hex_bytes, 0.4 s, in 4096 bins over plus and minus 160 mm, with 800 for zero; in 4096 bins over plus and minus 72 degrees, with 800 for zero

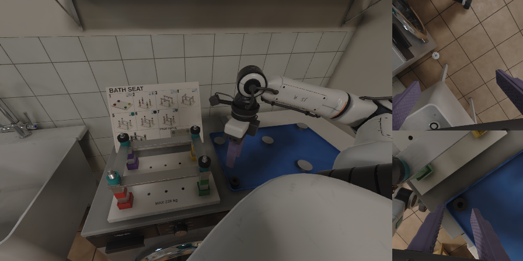R 125 382 351, -1 100 0, 55 1 83, 45. L -404 235 -28, 0 100 0, -27 0 -96, 128. Base. Head -46 37. Camera 521, 0 60 80, 100 0 0

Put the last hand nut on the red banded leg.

715863A7D7FE7F9680A50800800800800800800000800800800800800
